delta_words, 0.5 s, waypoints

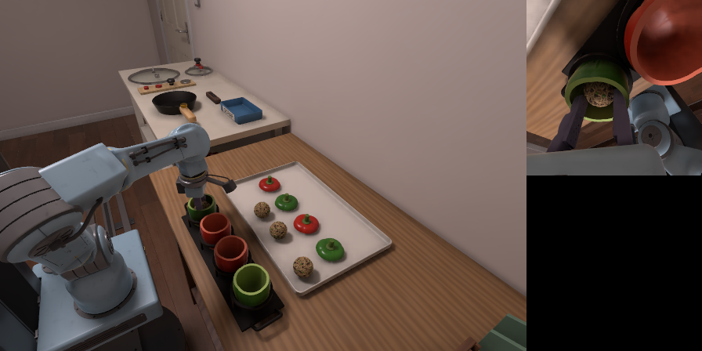R -171 511 557, 0 100 0, 1 0 -100, 36. Camera 587, 0 59 81, 100 0 0

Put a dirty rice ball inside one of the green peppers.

R down 10 tipaway 0 open 15
